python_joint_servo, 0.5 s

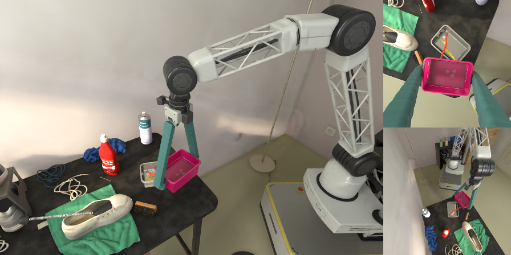R joints -11 28 80 0 71 55, 927 164 140, 1 0 -100, -70 -72 -1, 162. Torso joints 156. Camera 917 806 838, -5 -80 -60, -100 3 3
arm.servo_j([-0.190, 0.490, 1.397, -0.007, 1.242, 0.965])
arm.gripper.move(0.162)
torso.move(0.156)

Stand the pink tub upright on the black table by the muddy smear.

arm.servo_j([-0.209, 0.476, 1.540, -0.003, 1.124, 1.022])
arm.gripper.move(0.159)
